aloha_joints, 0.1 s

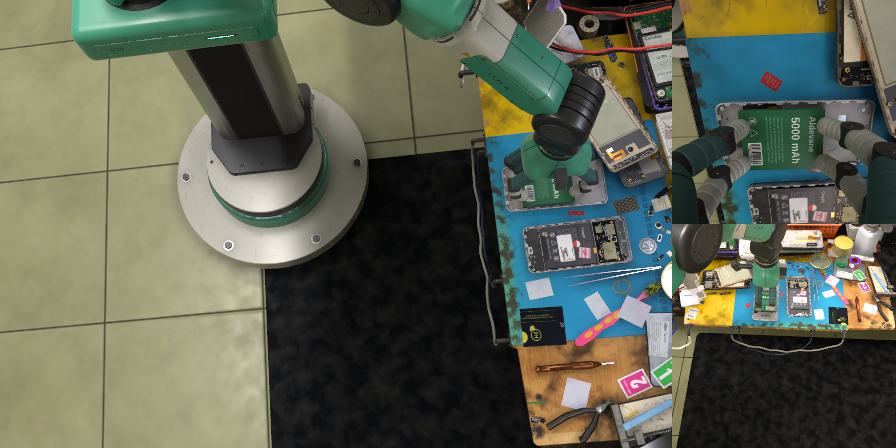R joints -61 71 61 0 48 -28, 363 553 30, 1 0 -100, 1 100 0, 57, tips 18 -36 146, 18 36 147, -18 36 147, -18 -39 147. Torso joints 830. Camera 814 364 1302, -31 -10 -95, 6 99 -12
[-1.070, 1.232, 1.065, -0.004, 0.838, -0.487, 0.45, 0.018, -0.036, 0.146, 0.018, 0.036, 0.147, -0.018, 0.036, 0.147, -0.018, -0.039, 0.147, 0.830]

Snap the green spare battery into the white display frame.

[-1.072, 1.242, 1.056, -0.004, 0.837, -0.486, 0.33, 0.018, -0.010, 0.138, 0.018, -0.004, 0.132, -0.018, -0.004, 0.132, -0.018, 0.004, 0.132, 0.830]
